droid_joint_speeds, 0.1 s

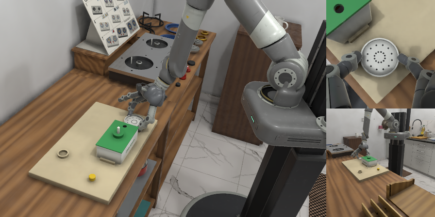R joints 28 43 -2 126 102 33 -80, 551 -142 50, 50 21 -84, 41 -91 1, 76, tips 0 -53 176, 30 120 161, 0 47 178, -30 120 161. Torso joints 821. Camera 588 956 893, -11 -81 -57, -99 5 12

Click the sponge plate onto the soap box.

[0.01, -0.15, 0.02, 0.04, -0.17, -0.06, 0.22, 0.60, 0.000, 0.025, -0.009, 0.000, -0.026, 0.022, 0.000, -0.017, -0.009, 0.000, -0.031, 0.027, 0.000]
